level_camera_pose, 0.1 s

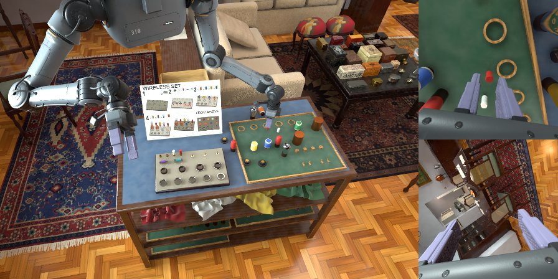R -244 674 540, 24 47 -85, 14 85 51, 94. L 334 1140 1126, 0 100 -1, 35 1 94, 28. Base. Camera 2030, 0 75 66, 100 0 0
R439669385524547415514585551094 L584785532500600499535501594028 B500500500

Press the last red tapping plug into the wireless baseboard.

L584786532500600499535501594028
